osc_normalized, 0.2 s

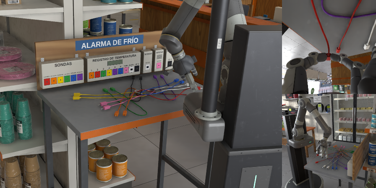R 452 18 60, -4 -49 -87, 98 -17 5, 8, tips 0 -18 157, 30 125 156, 0 13 159, -30 126 156. Camera -1175 636 687, 91 -20 -36, -20 -98 4

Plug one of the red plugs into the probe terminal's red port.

[0.014, 0.275, 0.168, -0.006, -0.015, 0.240, 1.00, 0.000, 0.000, 0.000, 0.000, 0.000, 0.000, 0.000, 0.000, 0.000, 0.000, 0.000, 0.000]
